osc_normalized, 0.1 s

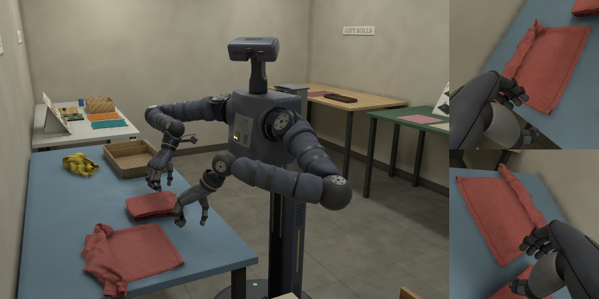R 418 -86 157, -1 0 -100, 89 46 -1, 44, tips 15 17 124, 21 76 125, 4 76 126, -13 77 122, -27 79 109. L 449 230 157, 0 0 -100, -77 63 0, 44, tips 15 -17 124, 21 -76 125, 4 -76 125, -12 -77 122, -28 -79 109. Base. Camera 905 1227 724, -48 -83 -30, -87 50 -1

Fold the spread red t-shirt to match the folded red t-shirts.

[0.051, 0.005, -0.105, 0.004, -0.010, 0.045, 0.12, 0.000, 0.000, 0.000, 0.000, 0.000, 0.000, 0.000, 0.000, 0.000, 0.000, 0.000, 0.000, 0.000, 0.000, 0.000, 0.047, -0.031, -0.106, 0.000, 0.003, -0.046, 0.12, 0.000, 0.000, 0.000, 0.000, 0.000, 0.000, 0.000, 0.000, 0.000, 0.000, 0.000, 0.000, 0.000, 0.000, 0.000, 0.000, 0.000, 0.000]
